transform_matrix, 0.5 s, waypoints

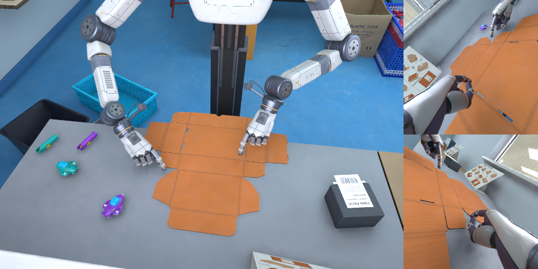R 488 -227 760, 15 25 -96, 60 75 29, 0, tips 32 78 95, 28 109 121, 5 40 64, -10 38 59, -22 38 54. L 377 127 797, 5 -2 -100, -90 43 -6, 0, tips 33 -78 95, 29 -110 121, 5 -40 64, -10 -38 58, -22 -38 54. Base. Camera 1093 57 1608, -67 -11 -74, -14 99 -1
right matrix: -0.786 0.599 0.153 0.488 0.617 0.746 0.250 -0.227 0.036 0.291 -0.956 0.760; gripper: 0.000; thumb: 0.032 0.078 0.095; index: 0.028 0.109 0.121; middle: 0.005 0.040 0.064; ring: -0.010 0.038 0.059; little: -0.022 0.038 0.054
left matrix: -0.434 -0.899 0.051 0.377 -0.901 0.434 -0.023 0.127 -0.001 -0.056 -0.998 0.797; gripper: 0.000; thumb: 0.033 -0.078 0.095; index: 0.029 -0.110 0.121; middle: 0.005 -0.040 0.064; ring: -0.010 -0.038 0.058; little: -0.022 -0.038 0.054
base: 0.000 0.000 0.000

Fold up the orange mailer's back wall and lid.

right matrix: -0.955 0.259 0.147 0.512 0.298 0.831 0.469 -0.247 0.000 0.492 -0.871 0.747; thumb: 0.032 0.078 0.094; index: 0.028 0.110 0.121; little: -0.022 0.037 0.054
left matrix: -0.394 -0.918 0.053 0.273 -0.919 0.393 -0.022 0.076 -0.001 -0.057 -0.998 0.797
